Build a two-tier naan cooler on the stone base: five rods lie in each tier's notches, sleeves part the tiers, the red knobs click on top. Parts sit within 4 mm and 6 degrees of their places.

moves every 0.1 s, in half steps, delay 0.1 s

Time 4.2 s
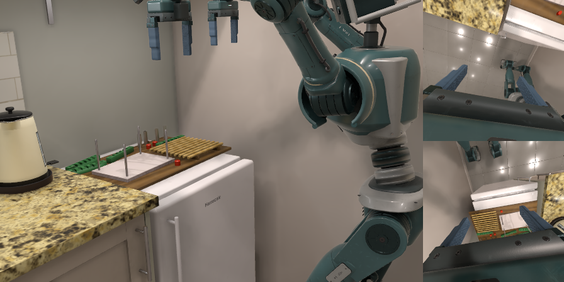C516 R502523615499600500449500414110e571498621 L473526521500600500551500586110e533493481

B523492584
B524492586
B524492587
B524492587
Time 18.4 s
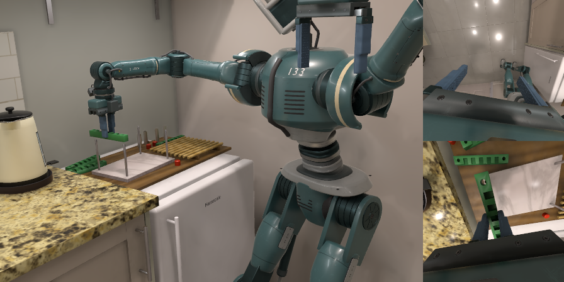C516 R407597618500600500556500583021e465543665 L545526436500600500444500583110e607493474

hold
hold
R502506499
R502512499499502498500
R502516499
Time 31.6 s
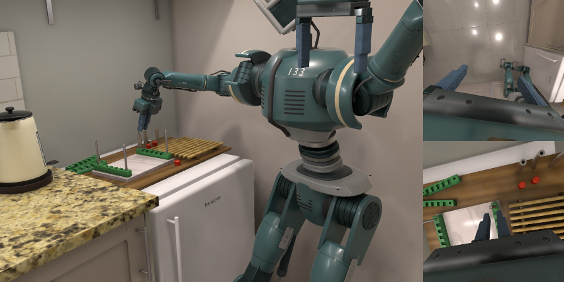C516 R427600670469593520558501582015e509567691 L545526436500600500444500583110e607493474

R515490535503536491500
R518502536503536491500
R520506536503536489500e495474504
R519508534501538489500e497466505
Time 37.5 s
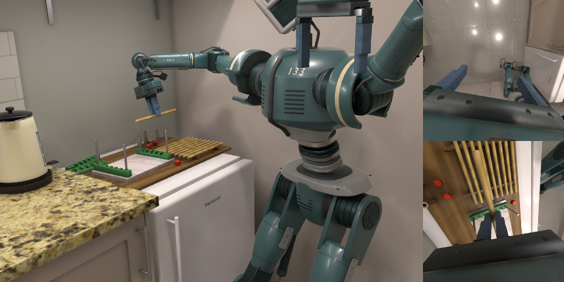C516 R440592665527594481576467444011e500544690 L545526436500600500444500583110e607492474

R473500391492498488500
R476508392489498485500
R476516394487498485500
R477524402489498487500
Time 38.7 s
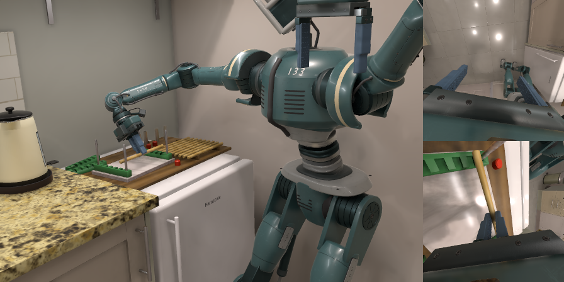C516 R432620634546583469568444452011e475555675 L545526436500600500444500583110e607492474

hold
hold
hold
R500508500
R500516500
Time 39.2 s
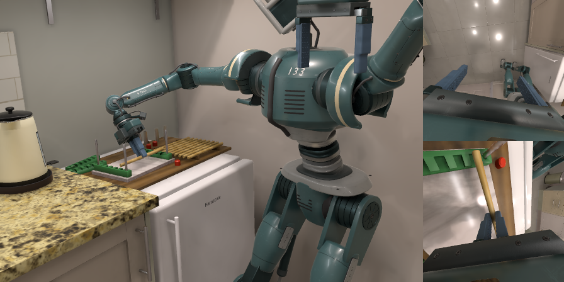C516 R432622634546583469568445452011e475555675 L545526436500600500444500583110e607493473

R500520500
R500518500
R500512500
R500506500500500500510
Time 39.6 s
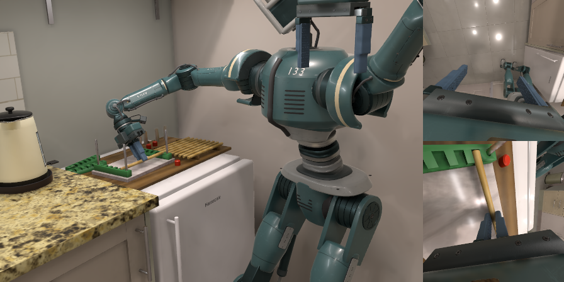C516 R432625633546583469568445452011e474556675 L545526436500600500444500583110e607493474

R500502500500500500504
hold
hold
hold
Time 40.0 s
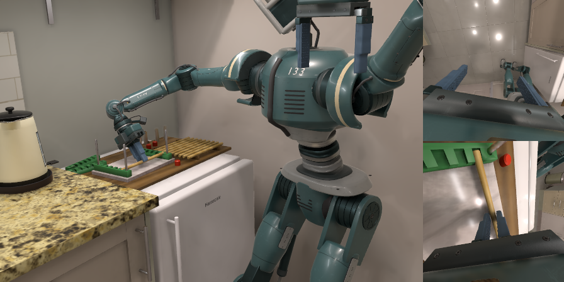C516 R432625633546583469568445452015e474556674 L545526436500600500444500583110e607492474

hold
R495486504
R490468509
R494442513
R502424520501500504500
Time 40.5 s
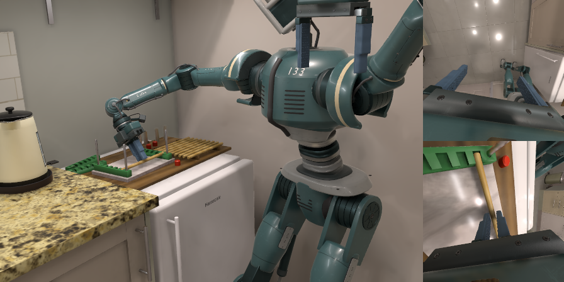C516 R431621635546583469568445452015e475555675 L545526436500600500444500583110e607492474

R515430546504502507500
R524448574507502508500
R529470591507502508500
R532484599507500508500e563474539
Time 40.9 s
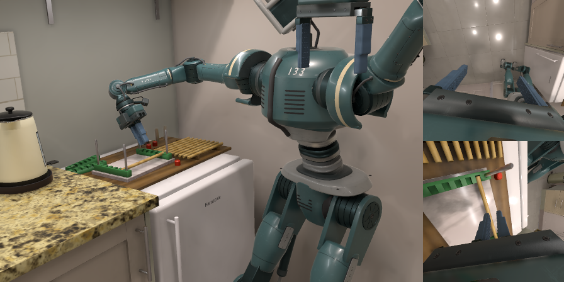C516 R435607649540587472571451449015e485548683 L545526436500600500444500583110e607492473

R533496603507500508500e561480533
R535504602504502507500
R533512603504502505500
R533516603
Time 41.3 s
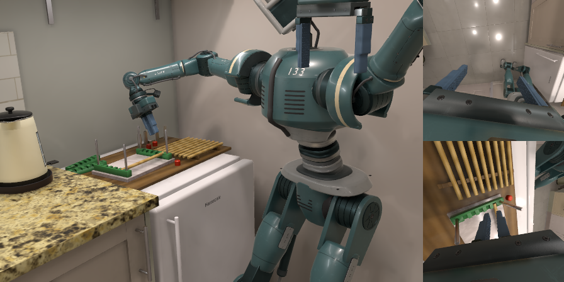C516 R442607668535590474573456447015e497544689 L545526436500600500444500583110e607493474

R532520601499502498500
R532524599496502493500
R531530595493502490500
R530534593494502489500
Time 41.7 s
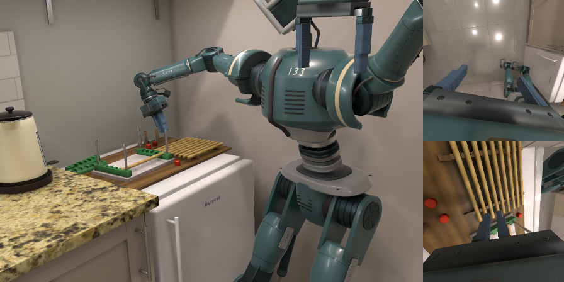C516 R450613692538588471570452447015e498543689 L545526436500600500444500583110e607493474

R528540586496500493500
R525544572496500495500
R515540546499500496500
R505532522
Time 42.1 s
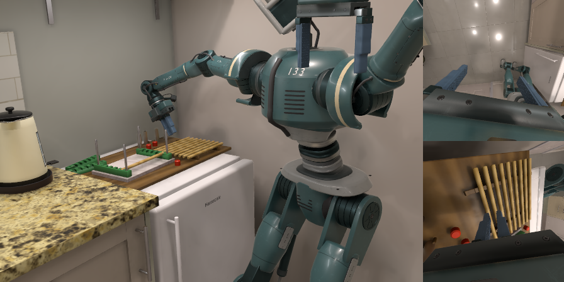C516 R455621706542585468568447449015e491547686 L545526436500600500444500583110e607493474

R502518506
R501506502
hold
hold
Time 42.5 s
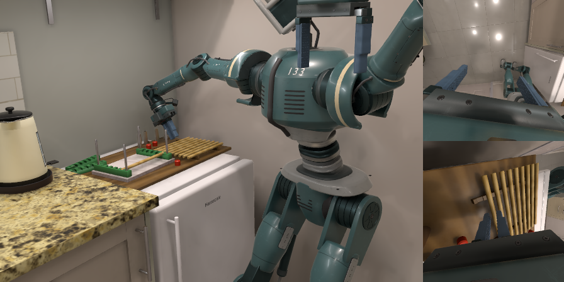C516 R455623707542585469568447448015e489548686 L545526436500600500444500583110e607493474

R497510484
R493520471
R490524463
R491522465
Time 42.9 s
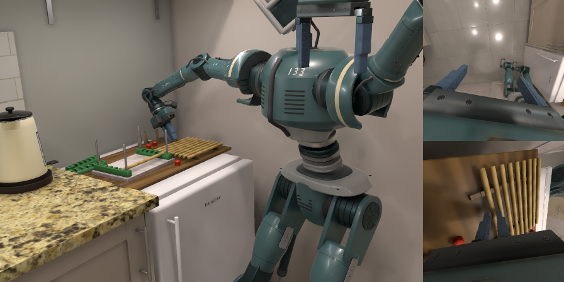C516 R454627702542585469568447448015e489548686 L545526436500600500444500583110e607493474

R495516477
R498508488
hold
hold
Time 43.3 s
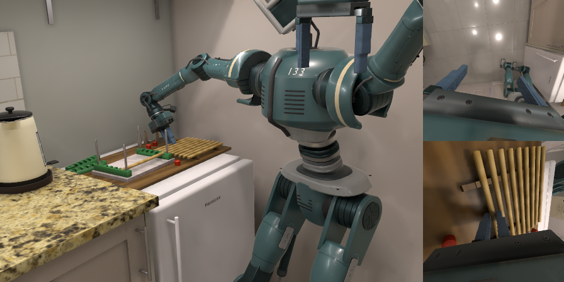C516 R453629699542585469568447448015e489548686 L545526436500600500444500583110e607493474

hold
R500500500500500500494
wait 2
R500500500500500500496
hold
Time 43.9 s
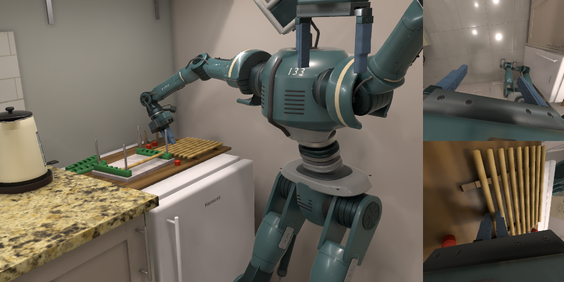C516 R453629699542585469568447448011e489548686 L545526436500600500444500583110e607493474

hold
R500482500e513500508
R497464499
R493450483501500504500
R486444464504500505500
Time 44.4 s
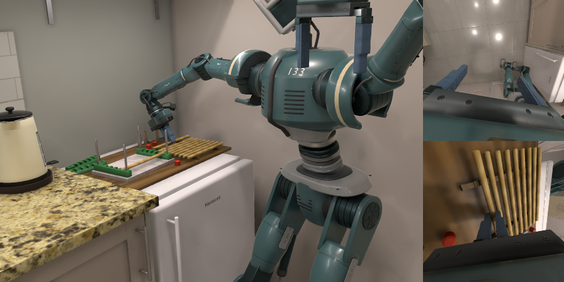C516 R453624699542585469568448448011e493547688 L545526436500600500444500583110e607493474

R476448438507498508500
R467456418507498510500
R462464407505498509500
R461470403
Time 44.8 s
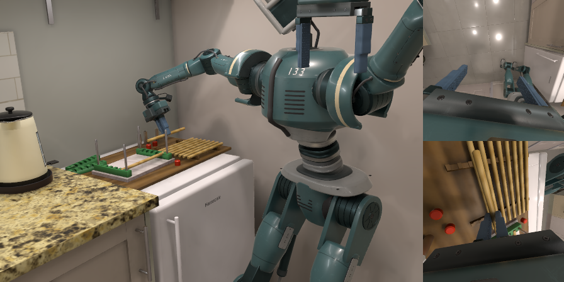C516 R447614685536589474572455447011e498543689 L545526436500600500444500583110e607493474

R459476400497498499500
R459482400496498495500
R459488400495498491500
R459494398493498492500
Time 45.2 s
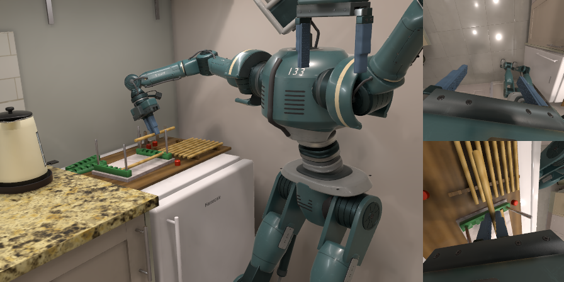C516 R438609664538589473572454448011e489547685 L545526436500600500444500583110e607493474

R459504398493498490500
R462516403493498492500
R470538419494498494500
R477554440494500496500
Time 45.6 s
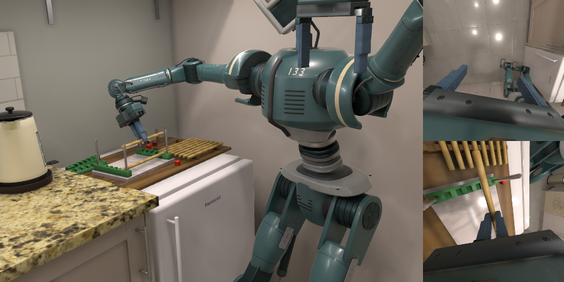C516 R429612641545584470569446452011e476554676 L545526436500600500444500583110e607493474

R486552469
R494538489
R500520500
hold
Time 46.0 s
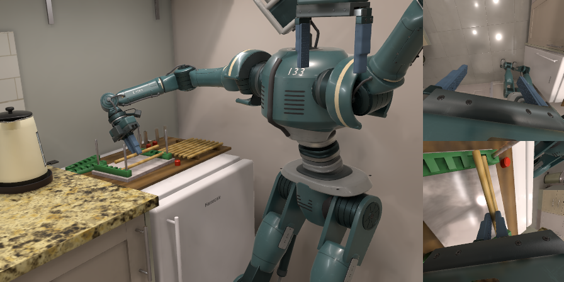C516 R427621637546583468568444452011e472557673 L545526436500600500444500583110e607493474

hold
hold
R500508500
R500516500
R500520500
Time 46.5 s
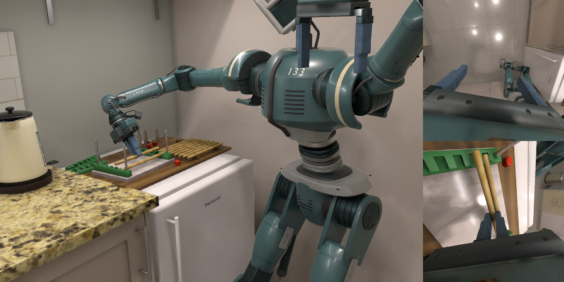C516 R427622637546583468568445452011e472557673 L545526436500600500444500583110e607493474

R501518502
R501514502
R500508500500498500510
R499504498500498500504
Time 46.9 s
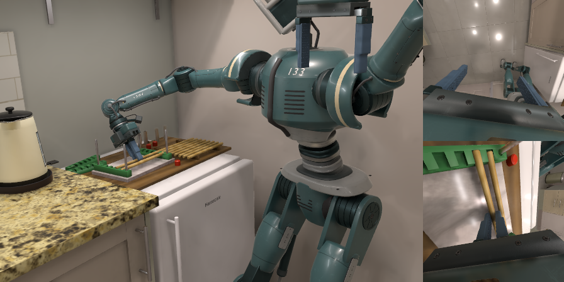C516 R427625637546583469568444453016e472558672 L545526436500600500444500583110e607493474

hold
hold
hold
hold
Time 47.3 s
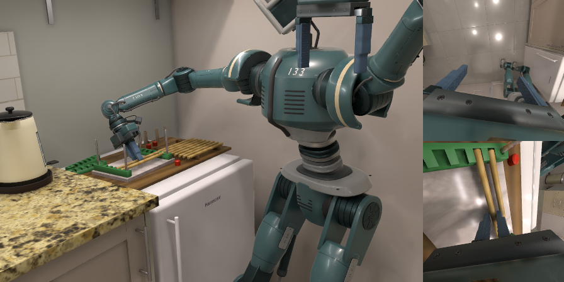C516 R427626637546583469569445453015e472558672 L545526436500600500444500583110e607493474

hold
R495484504
R490468507
R495446512
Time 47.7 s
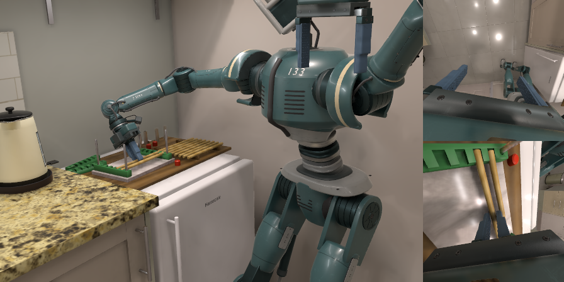C516 R427624637546583469569444453015e472558672 L545526436500600500444500583110e607493474

R506434519503502501500
R521438546503502503500
R533454571503502503500
R543470587503500503500
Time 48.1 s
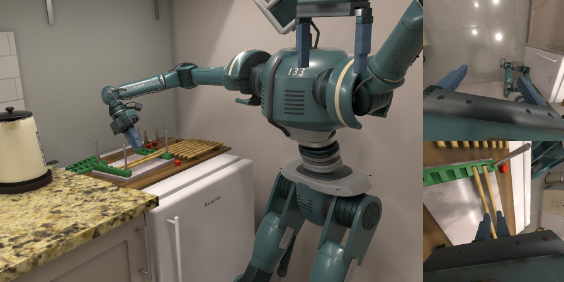C516 R430610647544585470569447451015e478552678 L545526436500600500444500583110e607493474

R544482591504500505500
R547492594504502505500e561474539
R547500594503502503500e558480532
R545506595501502504500e552480525
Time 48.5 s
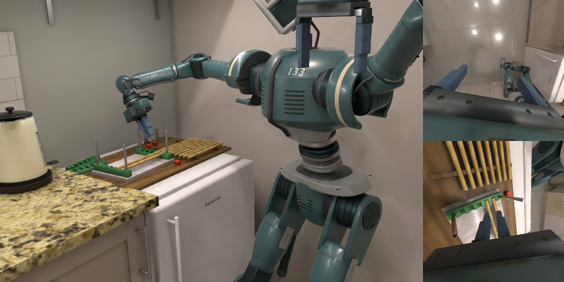C516 R439608664541587471570450449015e491546686 L545526436500600500444500583110e607493474

R545508595e544482519
R547512594500502500500e537490516
R546518592499502496500
R544526591495502491500
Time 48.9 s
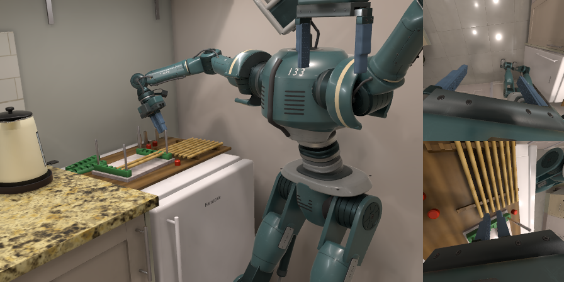C516 R449610684540587471570451448015e499544690 L545526436500600500444500583110e607493474

R541534588492502488500
R537544574493500490500
R530550560495500491500
R518544536
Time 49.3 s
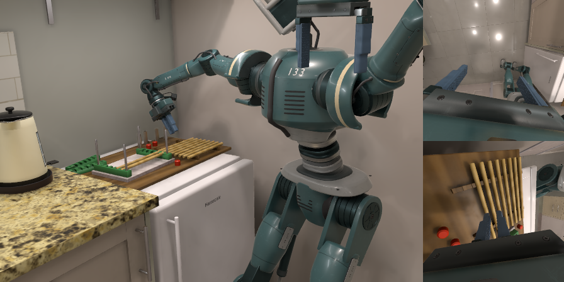C516 R458618701545582465566443451015e494547688 L545526436500600500444500583110e607493474

R506532517
R501516504
R500506500
hold
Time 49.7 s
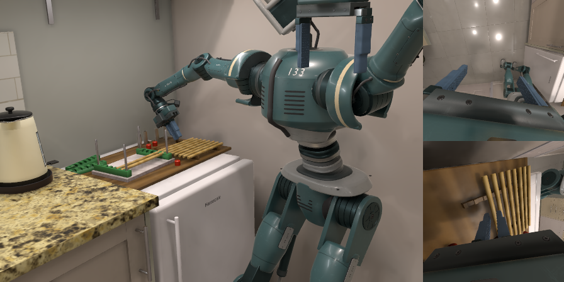C516 R459623704547581465565442451015e491548686 L545526436500600500444500583110e607493474

hold
R499506490
R498512480
R495518470
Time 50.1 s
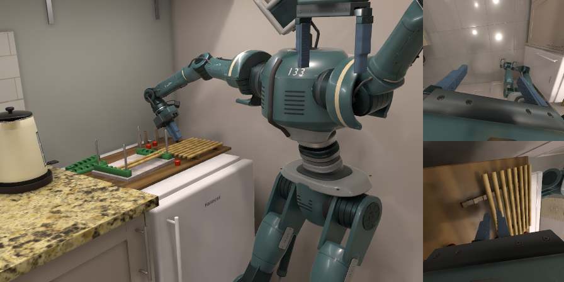C516 R459625702547581465565442451015e491548687 L545526436500600500444500583110e607493474

R493522466
R495520470
R497514478
R498506488
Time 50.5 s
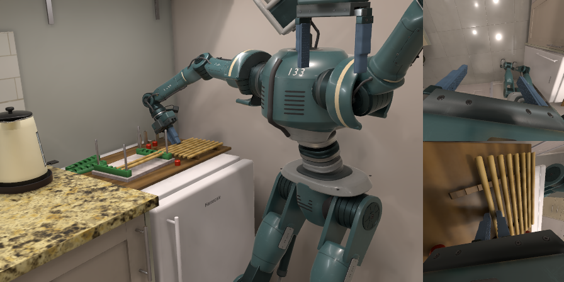C516 R458629696547581465565442451015e491548687 L545526436500600500444500583110e607493474

R498502494
hold
hold
R500500500500500500494
hold
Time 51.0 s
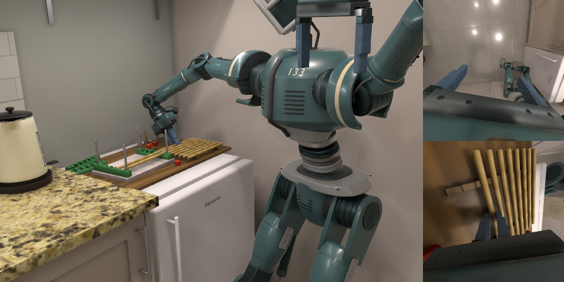C516 R458629696547581465565442451011e491548687 L545526436500600500444500583110e607493474

hold
R500500500500500500496
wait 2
R500484500
R499466498
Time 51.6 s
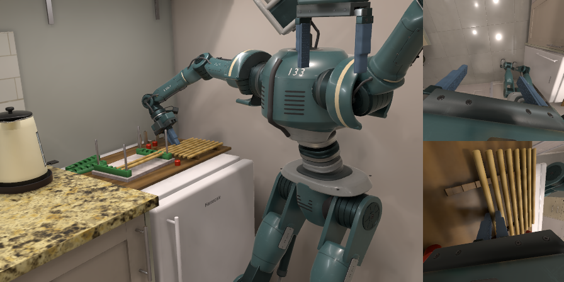C516 R458628696547581465565442451011e492548687 L545526436500600500444500583110e607493474

R493446490503500503500
R484436476504500507500e537482516
R470440451507500510500e533484512
R456450430508498512500e519494507
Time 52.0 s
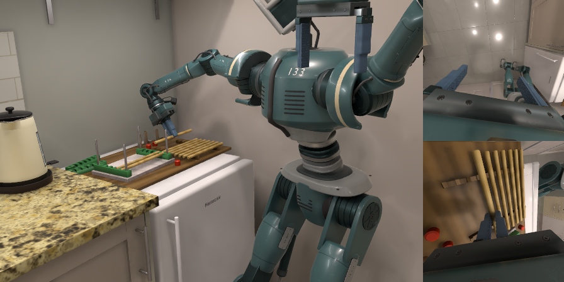C516 R454616690543585468567447449011e498544690 L545526436500600500444500583110e607493474

R448460418507498508500
R447468414504498505500
R446478410500498500500
R443484409497498497500
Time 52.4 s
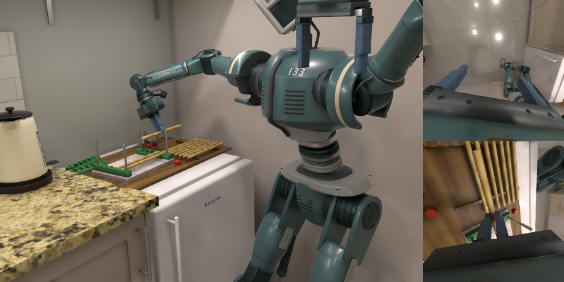C516 R441609670540587472570451448011e494545688 L545526436500600500444500583110e607493474

R443490409494498496500
R446496410494498494500
R446508410496498493500
R447522414496498495500
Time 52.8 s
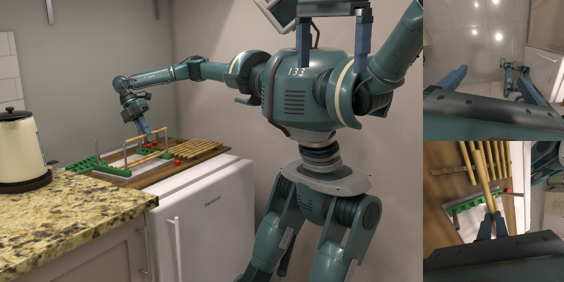C516 R429609651545584470569446451011e480551680 L545526436500600500444500583110e607493474

R456542428497498497500
R469556449
R483552472497500499500
R493538490
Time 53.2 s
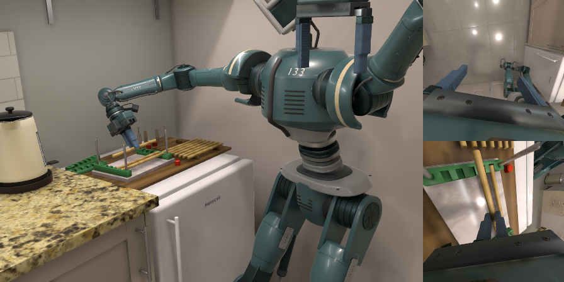C516 R424618642546583469568444453011e471557671 L545526436500600500444500583110e607493474

R499518498
R501506502
hold
hold
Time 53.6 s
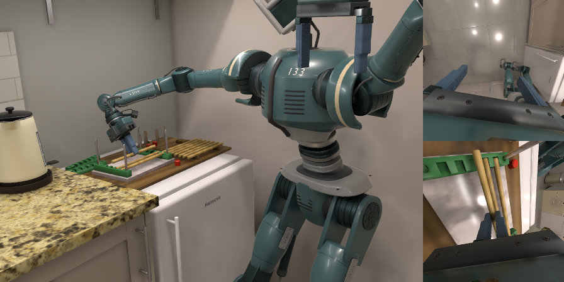C516 R424621642546583468568444453011e470558670 L545526436500600500444500583110e607493474

R496508495
R494516489
R495520491
R497520499
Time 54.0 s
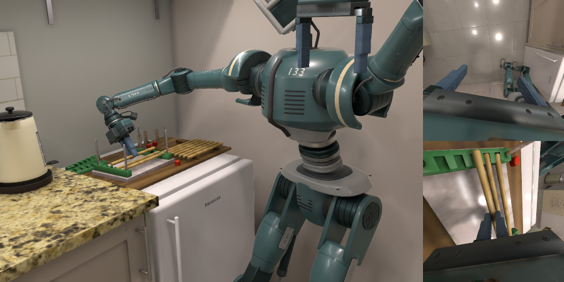C516 R423623640546583469568444453011e469559669 L545526436500600500444500583110e607493474

R501516502
R500510500502500499510
R500504500502498499504
hold
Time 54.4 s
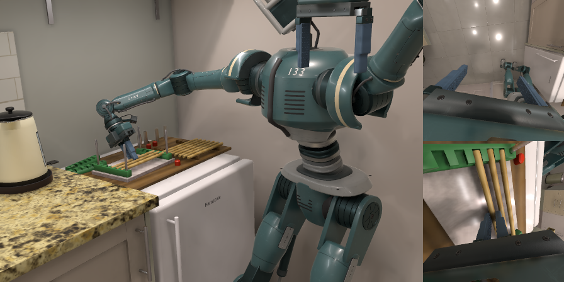C516 R423626640546583469568444453017e468560668 L545526436500600500444500583110e607493474

hold
hold
hold
R494486502
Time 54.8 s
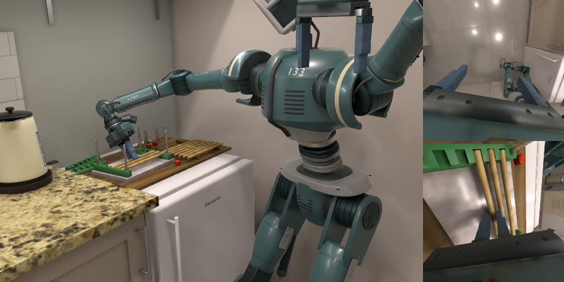C516 R423626640547583470568444453015e468560668 L545526436500600500444500583110e607493474

R492468507
R495444510501502502500
R506426517501502504500
R524430536502500506500
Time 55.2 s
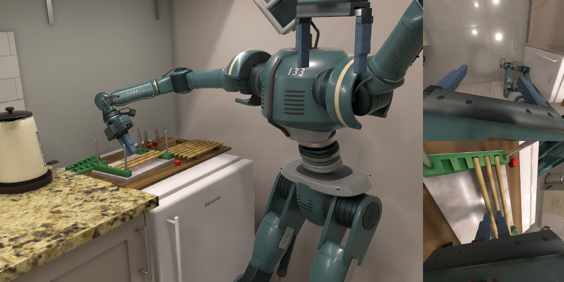C516 R423613643545584470569446452015e470557671 L545526436500600500444500583110e607493474

R542446558504500505500
R552466576504502505500
R558482582504502505500
R561496585503502503500e568472547
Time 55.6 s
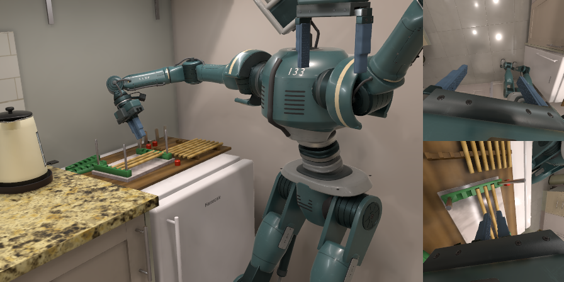C516 R432607657541587471571450450015e483549682 L545526436500600500444500583110e607493474

R559504586503502503500e565478538
R557512587500502500500
R559516584499502496500
R559520584496502495500
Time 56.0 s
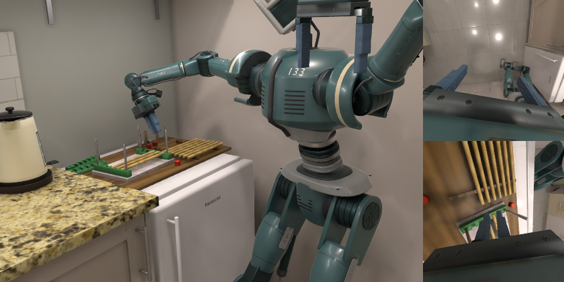C516 R445609675541587471570450449015e496545689 L545526436500600500444500583110e607493474

R559524584496502493500
R556528583493502492500
R555534579493500492500e508506504
R548542571496500493500
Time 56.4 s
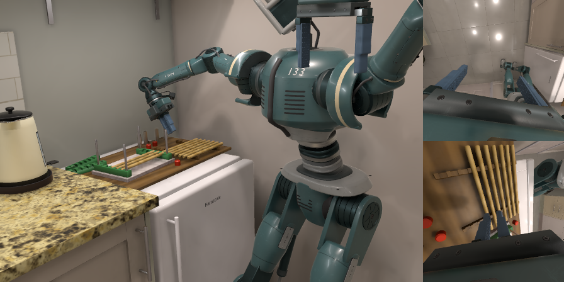C516 R459616694545583466566444451015e500543690 L545526436500600500444500583110e607493474

R540544559498502494500
R526540536
R512530517499500498500
R502516506
